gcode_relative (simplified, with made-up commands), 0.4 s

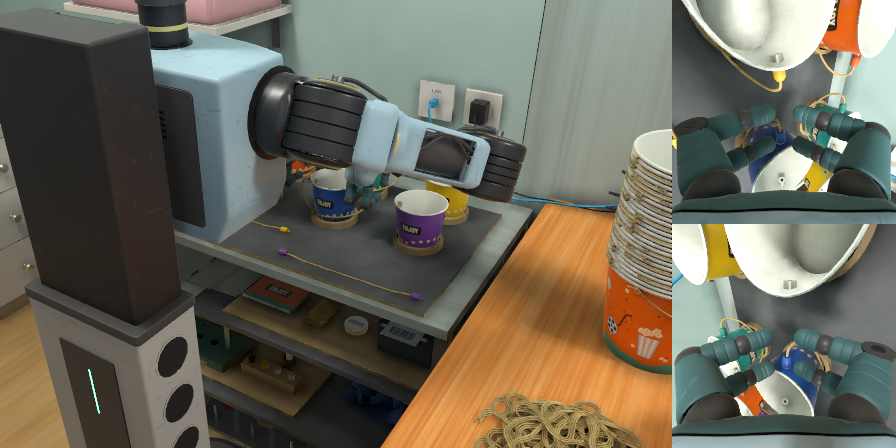R 499 -92 100, 55 2 -84, -84 -1 -55, 17, tips 19 -17 109, 19 16 109, -19 18 109, -19 -17 109. L 504 98 100, 55 0 -83, 83 -4 55, 14, tips 19 15 109, 19 -15 109, -19 -16 109, -19 16 109. Base. Camera -578 -630 707, 75 44 -50, 51 -86 1

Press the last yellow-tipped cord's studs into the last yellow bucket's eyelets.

T1 G91 G1 X-31.2 Y-9.3 Z22.9 A-12.6 B8.8 C29.4 S13.8
T1 M100 (thumb) 0.0 0.9 0.5
T1 M100 (index) 0.0 0.6 0.2
T1 M100 (middle) 0.0 -2.5 0.3
T1 M100 (ring) 0.0 1.2 0.2
T2 G91 G1 X-34.5 Y25.4 Z23.4 A12.7 B8.9 C-28.8 S14.7
